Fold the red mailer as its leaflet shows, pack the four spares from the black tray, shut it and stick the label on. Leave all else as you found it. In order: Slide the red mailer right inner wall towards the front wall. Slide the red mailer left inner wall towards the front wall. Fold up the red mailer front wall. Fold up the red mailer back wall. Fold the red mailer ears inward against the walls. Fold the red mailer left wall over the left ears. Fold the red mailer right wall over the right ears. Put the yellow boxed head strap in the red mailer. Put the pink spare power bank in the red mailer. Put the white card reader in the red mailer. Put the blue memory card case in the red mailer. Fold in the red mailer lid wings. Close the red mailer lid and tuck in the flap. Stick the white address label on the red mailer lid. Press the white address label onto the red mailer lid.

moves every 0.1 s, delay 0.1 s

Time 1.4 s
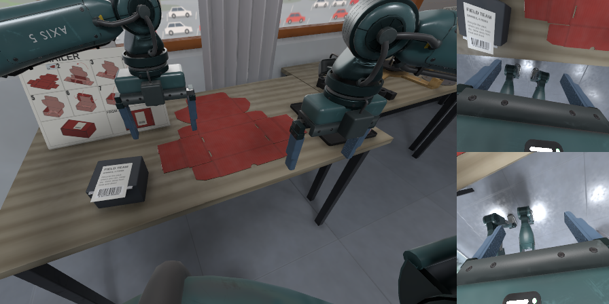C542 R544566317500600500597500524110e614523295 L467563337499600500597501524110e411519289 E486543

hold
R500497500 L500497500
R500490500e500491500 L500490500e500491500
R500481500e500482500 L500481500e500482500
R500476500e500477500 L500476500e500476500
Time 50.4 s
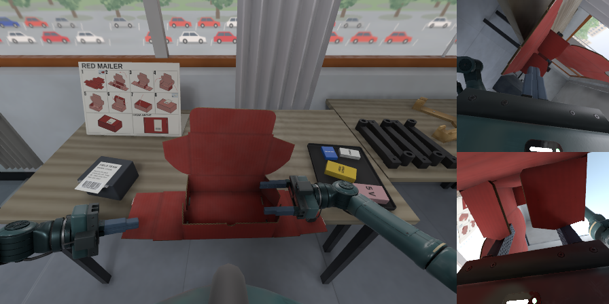C541 R523610331400503497503500400073e605590266 L443616317587534537518410540000e368556240 E500541

L471513492522506504500e508525475
L466525492527507505500e517544472
L474542497520505503500e528561479
L492552506509502501500e537566495
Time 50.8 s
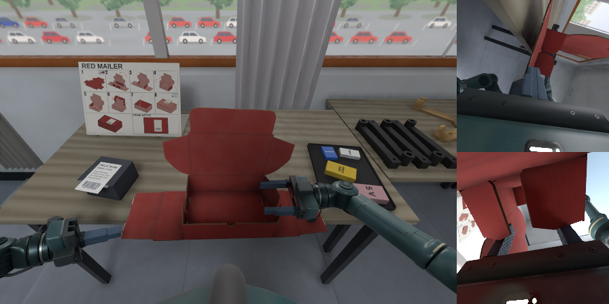C541 R523610331400503497503500400073e605590266 L429623313588525539526403504000e374573228 E500541

L504539508e529545503
Le512517502
L501502501
hold
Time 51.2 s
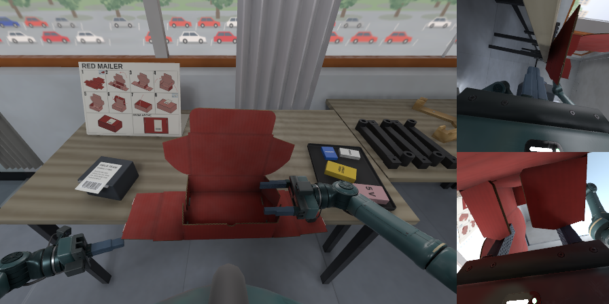C541 R523610331400503497503500400073e605590266 L429636315589523539525403500000e382585229 E500541

L502500501
L517498498
L532494496
L528482497500495501500
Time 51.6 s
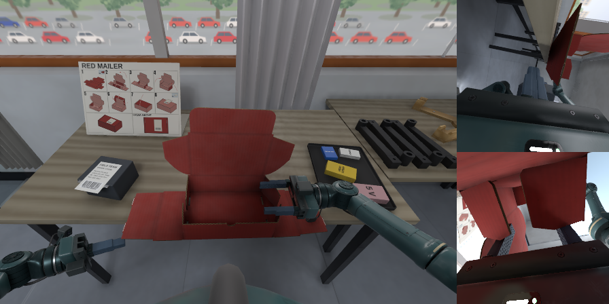C541 R523610331400503497503500400073e605590266 L434635314589524539526403500000e382585227 E500541

L514470502501490501500e496489476
L505467513503487502500e498492481
L503472524504487502500e499496494
L503478531503490502500
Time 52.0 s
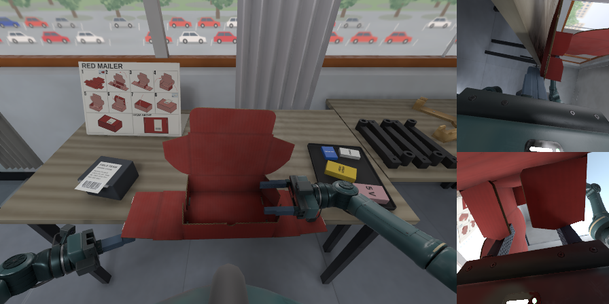C541 R523610331400503497503500400073e605590266 L439625316583524550527404502000e381582221 E500541

L503481535
L507481535500503500500
L510479532499511501500
L517476522501516509500
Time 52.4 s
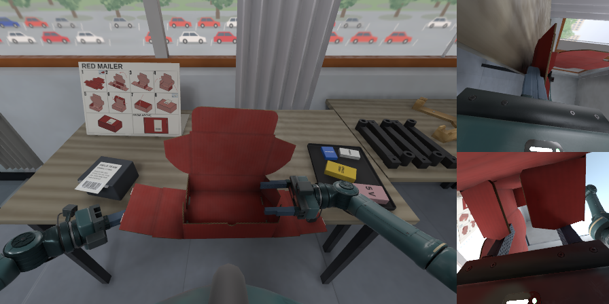C541 R524610331400503497503500400073e605590266 L442615331580524555529404500000e379581234 E500541

L523474512504518518500
L526477505508518520500
L526482503511517518500
L528485503511514516500
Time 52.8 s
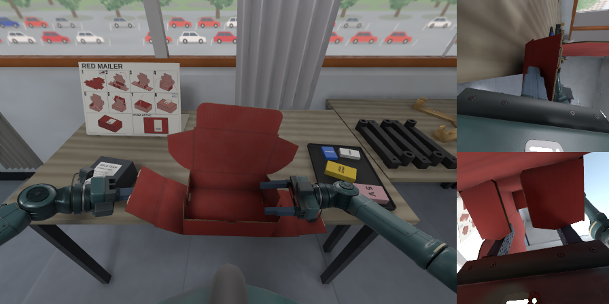C541 R524611331400503497503500400073e605590266 L451605336584540536548414483000e376574249 E500541

L528487503510510515500
L529490502508503516500
L530494502505496517520
L529500503505491518500e508498525
